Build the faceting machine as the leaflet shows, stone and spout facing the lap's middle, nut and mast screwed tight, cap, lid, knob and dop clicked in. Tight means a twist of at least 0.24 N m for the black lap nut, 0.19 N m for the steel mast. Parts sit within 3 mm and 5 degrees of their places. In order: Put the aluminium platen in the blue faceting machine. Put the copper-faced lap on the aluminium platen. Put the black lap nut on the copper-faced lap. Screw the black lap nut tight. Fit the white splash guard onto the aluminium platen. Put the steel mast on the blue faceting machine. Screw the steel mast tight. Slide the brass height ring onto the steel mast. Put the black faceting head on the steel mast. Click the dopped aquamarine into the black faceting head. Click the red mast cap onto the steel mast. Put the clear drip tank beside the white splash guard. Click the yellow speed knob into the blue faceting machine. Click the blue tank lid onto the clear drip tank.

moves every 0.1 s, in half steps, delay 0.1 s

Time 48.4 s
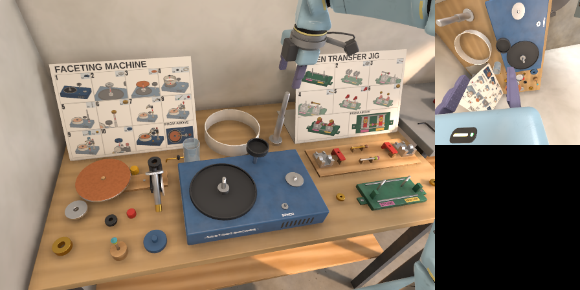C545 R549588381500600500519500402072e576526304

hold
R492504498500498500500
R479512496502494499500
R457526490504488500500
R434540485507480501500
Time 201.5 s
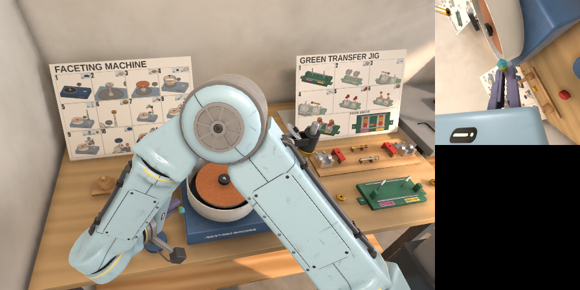C545 R486641338554545571464589472005e509556318

R549484518527544547500
R548484516527544544500
R549486518526546543500
R550484520528548542500e555486528
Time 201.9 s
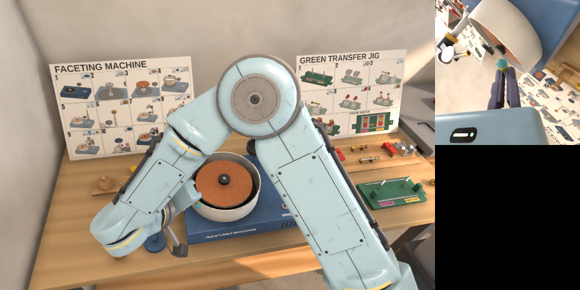C545 R497638342560551562432573507005e520552324

R549484518531548538500e554488527
R549484518532548537500e551486521
R548484516531548535500e551484517
R549484518532550532500e550486515
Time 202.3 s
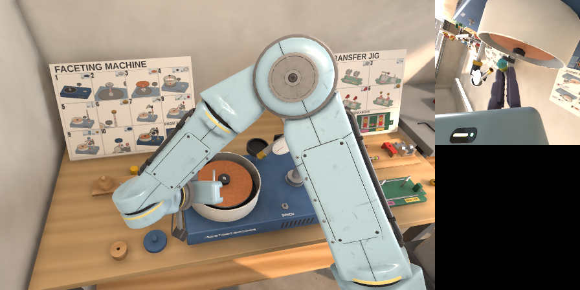C545 R507635346565555551424545548005e531549329

R550484520536552530500e550488511
R549484518536552528500e548488507
R549484518535552526500e547488506
R547488517536550523500e542490506
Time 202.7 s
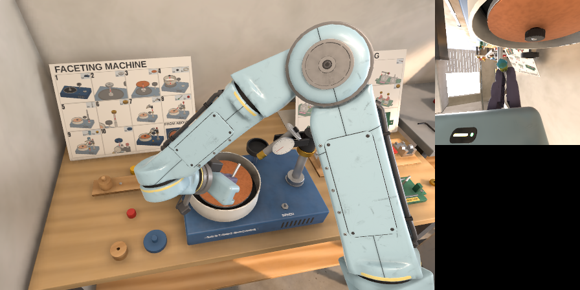C545 R518631350571558540444513582005e542546331

R543492515534546520500e538492506
R532500512524534514500e527498508
R523506508517522509500e518502511
R512510505509512504500
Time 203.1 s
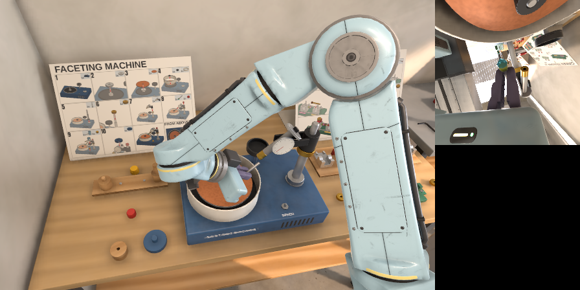C545 R525631352574559532467490594005e548546333

R505508502
R500506500
hold
hold
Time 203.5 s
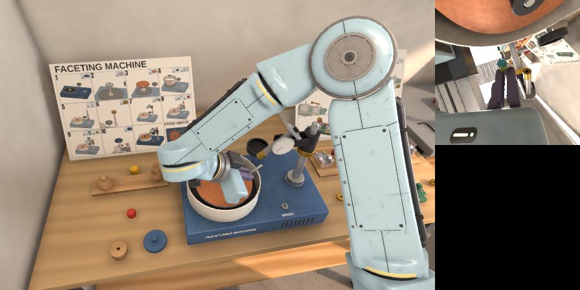C545 R526632353574559531469488594005e548546334

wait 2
R500506509
R500512521
R500520532
R498522538
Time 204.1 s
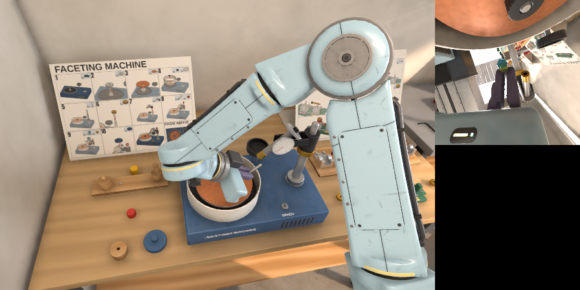C545 R526634356574559531469489595005e548549336

R497520536
R500514528
R503504517
R504498511
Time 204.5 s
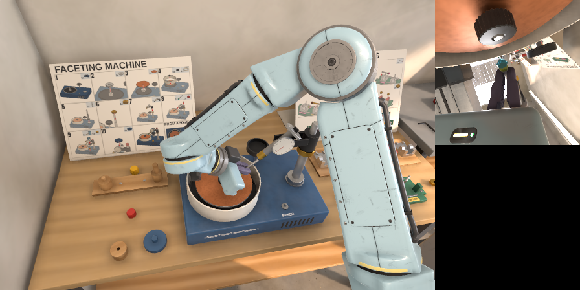C545 R526638362574559531469489595005e547551339

R506494506
R508494502
R507494501e510498501
R507494501
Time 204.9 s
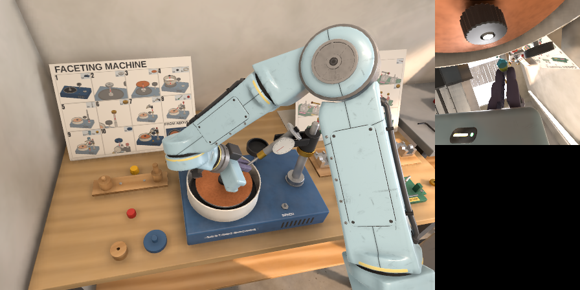C545 R527637363574560532469489594005e548551339

R508494502
hold
R510496501
hold
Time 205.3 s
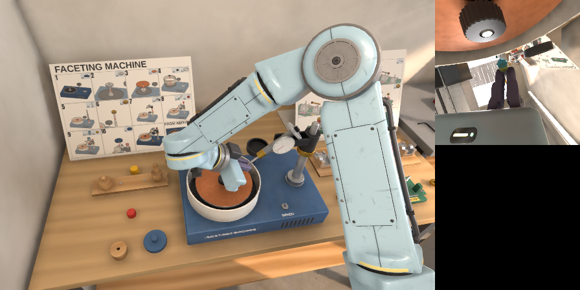C545 R526637363574560532469489594005e549551339

hold
R507500501
R503504498
R497506495
R493504488
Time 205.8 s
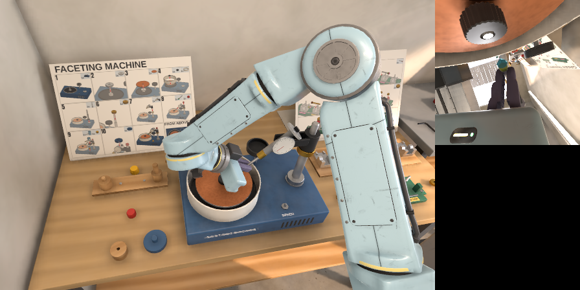C545 R526637363574559531469489594005e548551339

R493496476
R498486469
R503480464
R504480466
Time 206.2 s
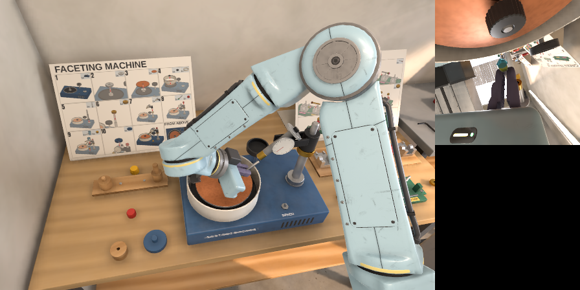C545 R526635357574559532469488594005e547549336

R501484474
R500490484e506494494
R501494490
hold
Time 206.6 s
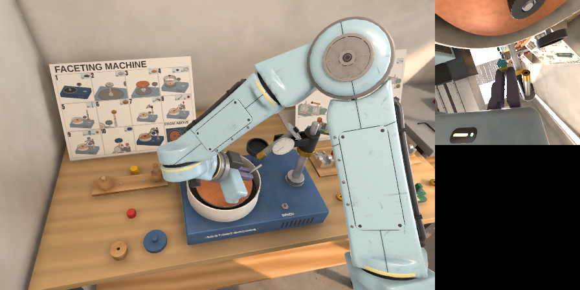C545 R526633353574559531469489594005e548547334

hold
hold
hold
R499504507
R499512519
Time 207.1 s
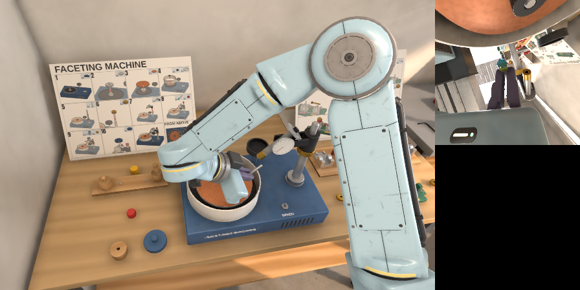C545 R526633353574559531469488594005e548547334

R499518531499500498500
R498522538
R499518535
R500512528
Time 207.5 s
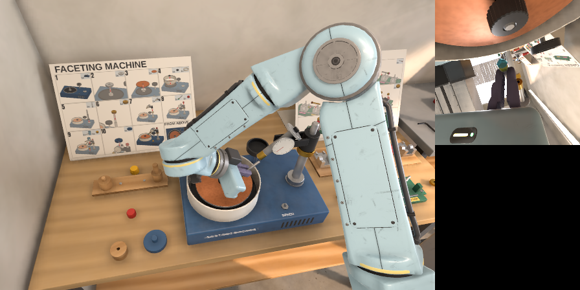C545 R526637360575559531469489595005e547551338

R503504517
R505500509
R506494503
R506492503
